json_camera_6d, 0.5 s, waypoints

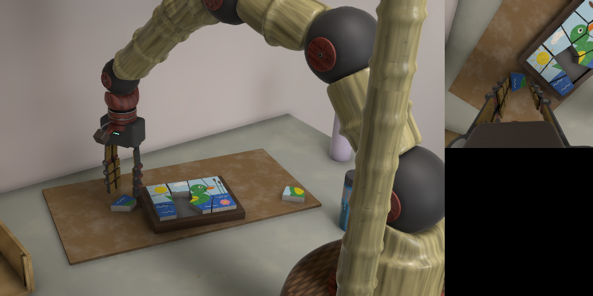R -231 89 1482, -4 88 47, 91 23 -35, 48. Camera 851, 4 -88 -47
{"arm": {"position": [-0.231, 0.089, 1.482], "rotation": [0.416, -0.416, 0.809, 0.908, 0.233, -0.347], "gripper": 0.048}}

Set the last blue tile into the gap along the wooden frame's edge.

{"arm": {"position": [-0.232, 0.116, 1.496], "rotation": [0.415, -0.416, 0.809, 0.909, 0.232, -0.347], "gripper": 0.048}}
